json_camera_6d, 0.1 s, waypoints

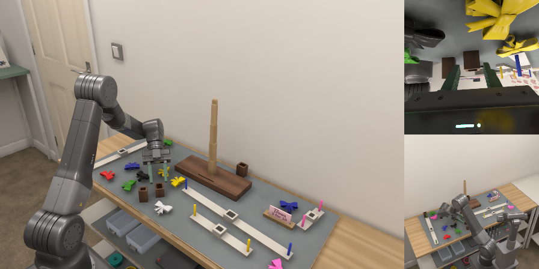R -171 178 1173, 14 91 -38, 98 -8 18, 46. Base. Camera 773, 2 -88 -48
{"arm": {"position": [-0.171, 0.178, 1.173], "rotation": [-0.132, 0.402, 0.906, 0.981, -0.075, 0.177], "gripper": 0.046}, "base": [0.000, 0.000, 0.000]}

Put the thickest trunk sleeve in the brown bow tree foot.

{"arm": {"position": [-0.166, 0.206, 1.161], "rotation": [-0.122, 0.392, 0.912, 0.984, -0.073, 0.163], "gripper": 0.046}, "base": [0.000, 0.000, 0.000]}
